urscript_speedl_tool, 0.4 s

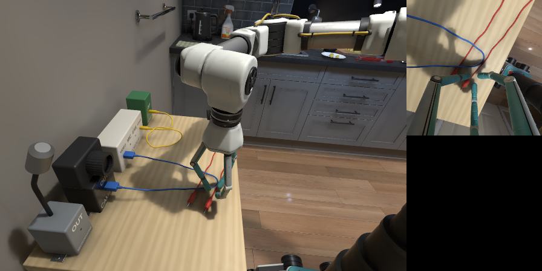R 57 412 354, 0 100 1, 97 0 -23, 20, tips 0 -17 200, 14 8 200, -14 8 199. Camera 445, 4 58 82, 100 -6 0

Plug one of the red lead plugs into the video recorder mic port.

speedl(in_tool([-0.017, -0.006, 0.013, 0.01, 0.00, 0.00]), a=5)
rq_move(226)
set_thumb([0.000, 0.000, 0.000])
set_index([0.000, 0.000, 0.000])
set_middle([0.000, 0.000, 0.000])
